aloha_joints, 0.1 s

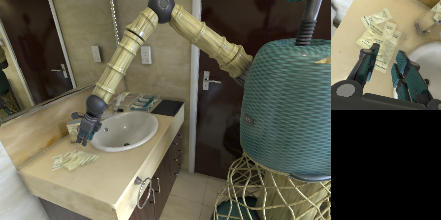R joints 130 7 12 94 -75 -26 -91, 910 -232 133, 45 -22 -86, -40 -91 2, 36. Torso joints 635. Base. Camera 633 553 634, -15 -88 -45, -98 18 -4
[2.264, 0.118, 0.201, 1.636, -1.307, -0.461, -1.589, 0.32, 0.635, 0.000, 0.000, 0.000]

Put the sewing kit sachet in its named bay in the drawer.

[2.220, 0.097, 0.248, 1.575, -1.251, -0.491, -1.599, 0.32, 0.635, 0.000, 0.000, 0.000]
